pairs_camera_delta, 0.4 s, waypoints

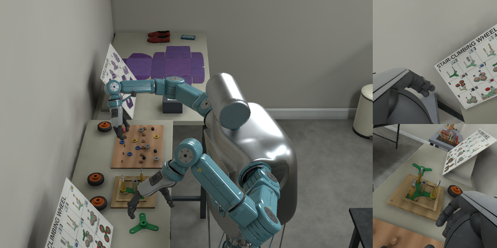R -270 52 2190, 32 77 55, -19 63 -76, 21, tips 17 22 106, 17 72 107, 6 43 74. L -99 244 1415, 0 82 58, 96 -16 24, 96, tips 15 12 123, 21 -106 124, 4 -106 125. Base. Camera 1437, 0 -82 -58

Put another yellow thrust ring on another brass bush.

R: position x=+1 y=-5 z=+166 rotation rx=-6.2 ry=+12.8 rz=+2.7 grip=+1 thumb thumb_x=+0 thumb_y=+0 thumb_z=+0 index index_x=+0 index_y=+0 index_z=+0 middle middle_x=+0 middle_y=+0 middle_z=+0 | L: position x=+0 y=+0 z=+0 | base forward=+0 left=+0 turn_left=+0.0
